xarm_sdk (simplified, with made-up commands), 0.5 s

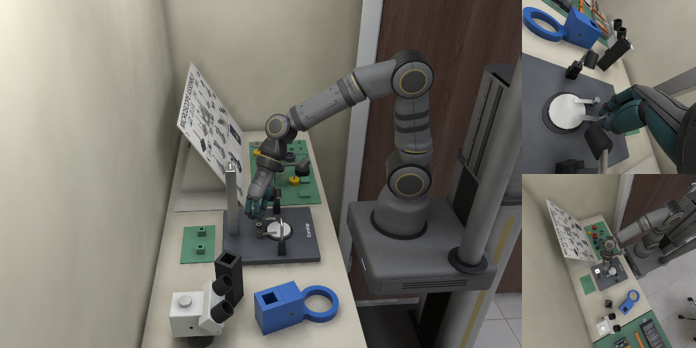R 436 49 880, 2 0 -100, 65 76 1, 4, tips 13 31 105, 21 47 105, 5 49 105. Base. Camera 468 915 1597, -4 -82 -57, -100 6 -2
arm.set_servo_cartesian([436.1, 48.7, 880.0, 179.3, 0.6, 139.6])
arm.set_gripper_position(41)
arm.move_thumb(13.2, 31.3, 104.8)
arm.move_index(21.0, 46.6, 105.4)
arm.move_middle(4.6, 48.9, 105.1)
base.move(0.0, 0.0, 0.0)

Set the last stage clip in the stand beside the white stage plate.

arm.set_servo_cartesian([435.5, 49.8, 874.7, 179.0, 0.9, 143.3])
arm.set_gripper_position(0)
arm.move_thumb(13.7, 43.2, 100.8)
arm.move_index(18.8, 41.0, 103.0)
arm.move_middle(4.9, 43.3, 102.5)
base.move(0.0, -0.2, 0.0)
